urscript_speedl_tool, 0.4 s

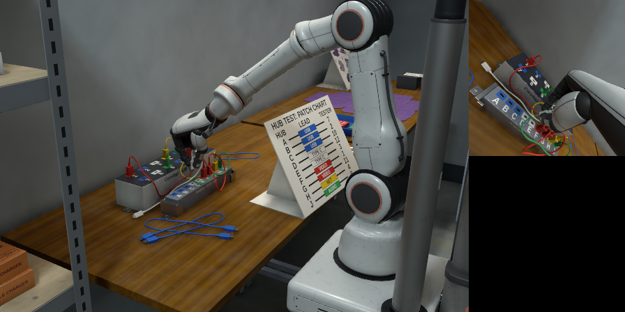R -125 565 1435, 2 95 31, -88 -13 45, 0, tips 19 52 176, 23 77 178, 10 64 89, -14 61 80, -32 60 72. Base. Camera 1560, 0 36 93, 100 -1 0

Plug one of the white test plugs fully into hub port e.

speedl(in_tool([-0.008, -0.027, 0.020, 0.10, -0.04, 0.29]), a=5)
rq_move(255)
set_thumb([0.000, 0.000, 0.000])
set_index([0.000, 0.000, 0.000])
set_middle([0.000, 0.000, 0.000])
set_ring([0.000, 0.000, 0.000])
set_little([0.000, 0.000, 0.000])
set_base([0.000, 0.000, 0.000])
